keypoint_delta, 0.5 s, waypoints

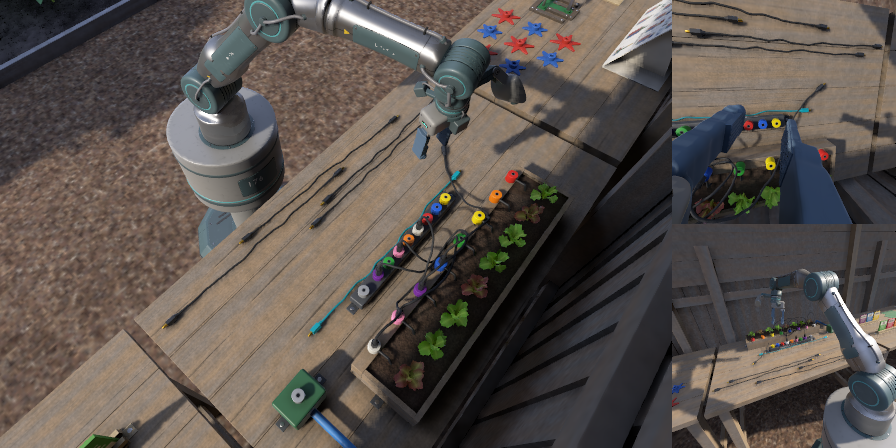R 231 730 656, 8 97 23, 85 -19 50, 48. Base. Camera 987, -1 86 51, 100 1 0

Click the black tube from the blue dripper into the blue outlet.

R572636599499461613515456562 B500500500
